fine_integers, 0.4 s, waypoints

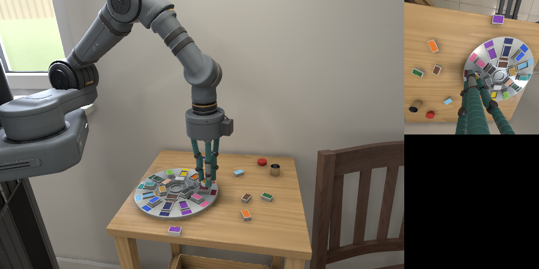R 478 -101 65, 0 -1 -100, -93 -37 0, 23. Base. Camera 307 -753 500, 22 89 -41, 97 -26 -4
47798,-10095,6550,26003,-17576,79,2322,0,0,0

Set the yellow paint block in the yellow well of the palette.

44263,-911,6045,29124,-11788,-68,1963,-3,-3,1
